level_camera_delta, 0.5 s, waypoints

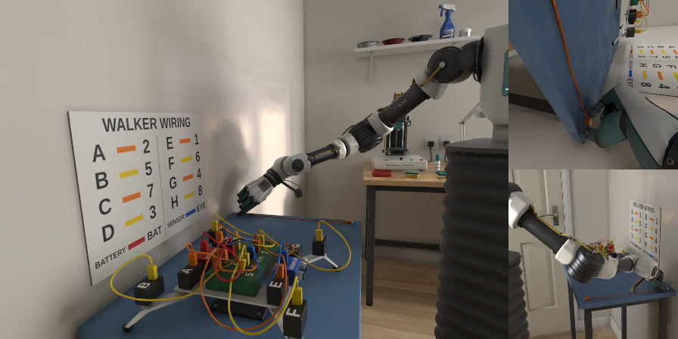R -54 312 1001, -70 68 22, -31 0 -95, 9, tips 15 30 124, 15 64 126, 6 43 74, -10 40 66, -22 39 60. Base. Camera 324, -1 16 99, 100 4 0

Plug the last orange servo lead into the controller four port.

R501502500500501500491t500508500i501488500m500500500r500501499l500500499 B500500500
